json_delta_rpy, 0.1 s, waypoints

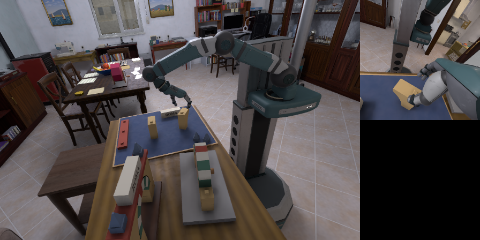R -75 -484 155, -25 17 -95, 56 83 0, 56, tips 15 11 124, 21 83 126, 4 83 125. Base. Camera 758 -650 589, -84 15 -53, 23 97 -9

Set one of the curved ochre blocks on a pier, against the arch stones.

{"arm": {"position": {"x": -0.2, "y": 0.5, "z": -6.8}, "rotation": {"roll": -0.1, "pitch": -0.1, "yaw": -0.2}, "thumb": {"thumb_x": 0.1, "thumb_y": -0.2, "thumb_z": 0.0}, "index": {"index_x": 0.0, "index_y": 0.2, "index_z": -0.1}, "middle": {"middle_x": 0.0, "middle_y": 0.1, "middle_z": 0.0}}, "base": {"forward": 0.4, "left": 0.0, "turn_left": 0.0}}
